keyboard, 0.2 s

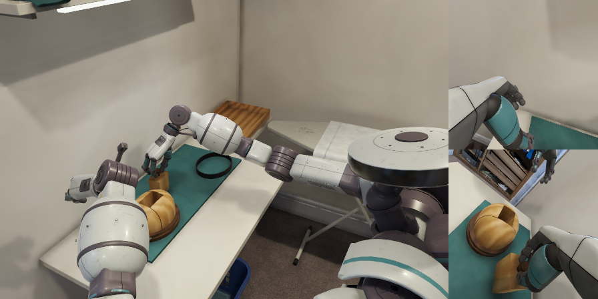R -276 799 1155, -16 98 15, -69 0 -72, 18, tips 20 38 152, 30 78 154, 6 76 153. L -391 656 825, -4 79 61, 100 0 6, 70, tips 21 -13 153, 30 -103 154, 5 -103 155. Base. Camera 936, 0 52 86, 100 1 0

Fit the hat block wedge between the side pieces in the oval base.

R> r2 x15 thumb 0 1 -1 index 0 -2 -1 middle 0 -1 0
